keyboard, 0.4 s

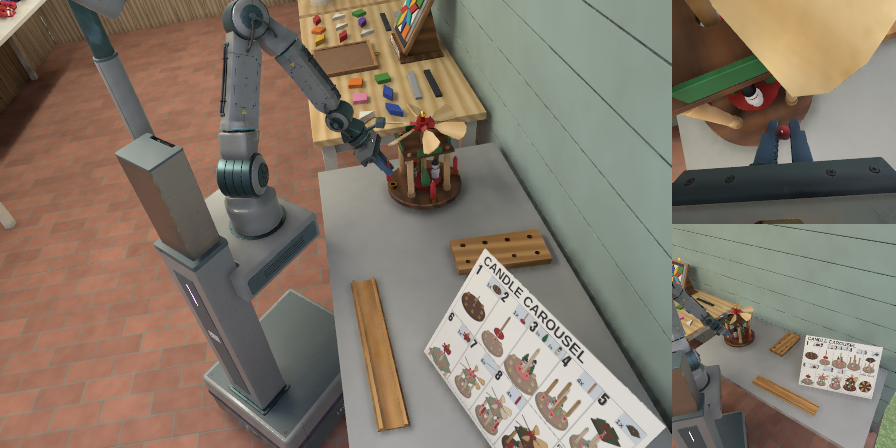R 31 909 1206, 55 83 -11, -18 0 -98, 13. Base. Camera 1027, -10 67 73, 99 14 0

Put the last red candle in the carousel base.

> d9 f18 w15 q3 x13
